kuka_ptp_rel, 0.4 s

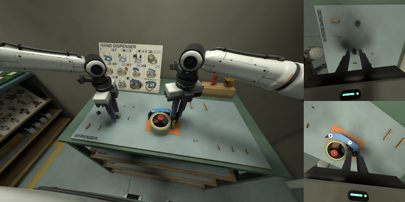R joints 93 23 -88 96 93 -93 53, 448 -65 92, 0 0 -100, 34 -94 0, 18. L joints 116 46 -126 107 103 -70 150, 444 240 51, -1 0 -100, 99 13 -1, 36. Torso joints 346. Base. Head 8 45. Camera 150 10 467, 70 9 -71, 13 -99 0

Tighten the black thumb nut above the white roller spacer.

R: PTP_REL {A1 0.63, A2 0.06, A3 -0.66, A4 -0.06, A5 0.63, A6 0.54, A7 44.28}
R: GRIP(8.7)
L: PTP_REL {A1 0.08, A2 0.01, A3 0.05, A4 -0.01, A5 0.08, A6 -0.11, A7 -0.02}
SET_torso({t1 -0.8})
